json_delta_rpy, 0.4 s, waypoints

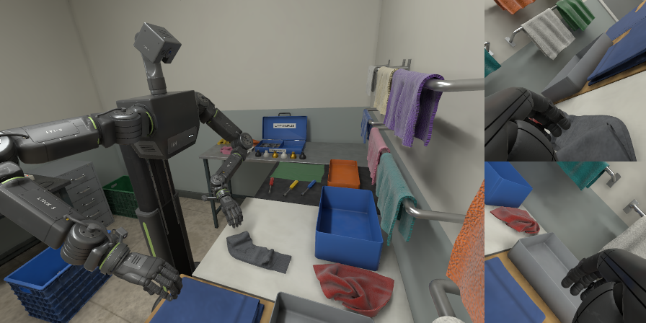R 358 -463 1002, 25 7 -97, 93 25 26, 60, tips 12 3 104, 17 76 105, 3 76 105, -11 77 102, -24 77 91. L 326 -55 868, 33 -30 -90, -67 59 -44, 51, tips 12 -8 105, 17 -71 105, 4 -71 105, -11 -71 102, -23 -72 92. Base. Camera 701 -718 1447, -38 84 -38, 92 38 -9

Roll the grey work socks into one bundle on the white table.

{"right": {"position": {"x": -0.1, "y": 0.1, "z": 0.1}, "thumb": {"thumb_x": -0.1, "thumb_y": -0.3, "thumb_z": 0.0}, "index": {"index_x": 0.0, "index_y": -0.5, "index_z": 0.0}, "middle": {"middle_x": 0.0, "middle_y": -0.2, "middle_z": 0.0}, "ring": {"ring_x": 0.0, "ring_y": -0.2, "ring_z": 0.0}, "little": {"little_x": 0.1, "little_y": 0.0, "little_z": 0.2}}, "left": {"position": {"x": 14.9, "y": -5.0, "z": -37.4}, "rotation": {"roll": -1.1, "pitch": -1.2, "yaw": -6.2}, "grip": 0.64, "thumb": {"thumb_x": 0.1, "thumb_y": 0.9, "thumb_z": 0.0}, "index": {"index_x": 0.0, "index_y": -0.6, "index_z": 0.0}, "middle": {"middle_x": 0.0, "middle_y": -0.6, "middle_z": 0.0}, "ring": {"ring_x": 0.0, "ring_y": -0.6, "ring_z": 0.0}, "little": {"little_x": -0.2, "little_y": -1.4, "little_z": 0.0}}, "base": {"forward": -0.1, "left": -0.2, "turn_left": 0.0}}
